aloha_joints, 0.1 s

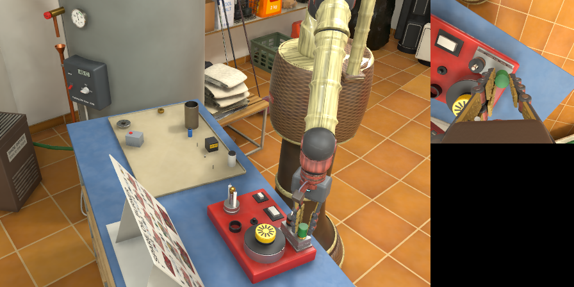R joints -69 55 21 58 1 46 -159, 289 699 123, -1 0 -100, -75 67 1, 25. Torso joints 448. Base. Camera 685 1513 997, -14 -81 -57, -99 15 2
[-1.212, 0.960, 0.365, 1.008, 0.016, 0.806, -2.782, 0.19, 0.448, 0.000, 0.000, 0.000]

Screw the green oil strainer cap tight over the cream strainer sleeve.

[-1.210, 0.965, 0.363, 1.004, 0.017, 0.809, -2.785, 0.12, 0.448, 0.000, 0.000, 0.000]
